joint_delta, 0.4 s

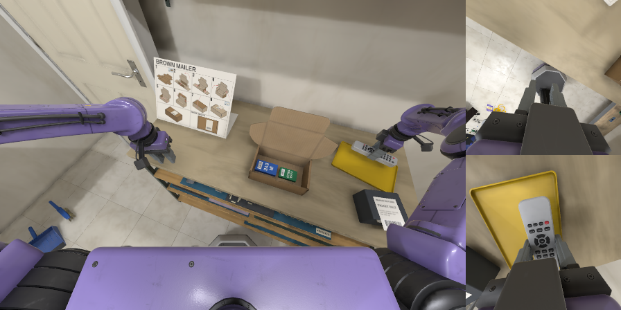R joints 117 41 -11 54 10 -66 -74, 506 -625 911, 0 0 -100, 81 -59 0, 45. L joints 157 49 22 129 -44 -67 67, 403 227 1031, 5 -9 -99, -1 -100 9, 30. Torso joints 794. Base. Head 0 57. Camera 120 -1 1496, 54 0 -84, 0 -100 0

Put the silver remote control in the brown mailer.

R766425360801437586496496 L502501500501501498500500 T499 B500500500 E501499
